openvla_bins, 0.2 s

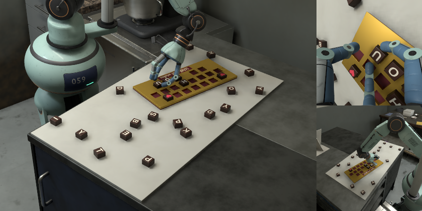R -3 -99 1894, -54 84 11, 59 28 76, 44, tips 0 -28 146, 26 16 147, -26 16 147. Base. Camera 1962, 3 -83 -56

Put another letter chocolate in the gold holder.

128 128 128 128 128 128 74 128 128 128 128 128 128 130 127 128 128 128 128
